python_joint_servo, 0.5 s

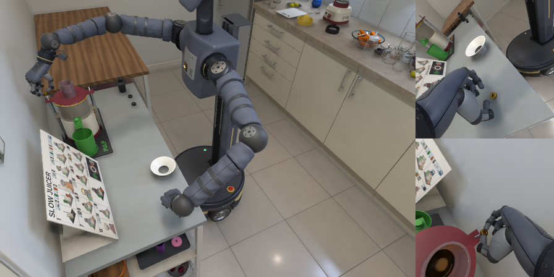R joints 99 25 -99 54 101 -51 -2, 744 -146 1017, 3 2 -100, 86 50 4, 5, tips 19 33 106, 19 59 109, 7 45 63, -10 43 56, -22 42 51. L joints 60 81 -90 77 135 -69 -113, 386 479 776, 1 -4 -100, -1 100 -4, 16, tips 17 -25 106, 17 -69 108, 6 -43 74, -10 -40 66, -22 -39 60. Torso joints 657. Base. Camera 560 1033 1718, -34 -63 -69, -90 44 4
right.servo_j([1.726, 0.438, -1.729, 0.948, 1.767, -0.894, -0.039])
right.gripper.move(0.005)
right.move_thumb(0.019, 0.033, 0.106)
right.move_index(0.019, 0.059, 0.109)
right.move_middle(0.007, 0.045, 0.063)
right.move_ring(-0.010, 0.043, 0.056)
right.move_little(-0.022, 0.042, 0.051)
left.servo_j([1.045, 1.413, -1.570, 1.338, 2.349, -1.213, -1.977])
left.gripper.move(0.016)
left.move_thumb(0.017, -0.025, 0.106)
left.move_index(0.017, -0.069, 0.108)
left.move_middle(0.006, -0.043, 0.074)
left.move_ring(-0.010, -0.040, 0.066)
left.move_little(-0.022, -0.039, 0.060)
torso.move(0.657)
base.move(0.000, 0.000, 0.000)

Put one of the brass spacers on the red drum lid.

right.servo_j([1.711, 0.443, -1.730, 0.958, 1.757, -0.878, -0.034])
right.gripper.move(0.000)
right.move_thumb(0.019, 0.050, 0.096)
right.move_index(0.022, 0.040, 0.096)
right.move_ring(-0.010, 0.043, 0.055)
left.move_index(0.017, -0.069, 0.107)
left.move_little(-0.021, -0.038, 0.059)
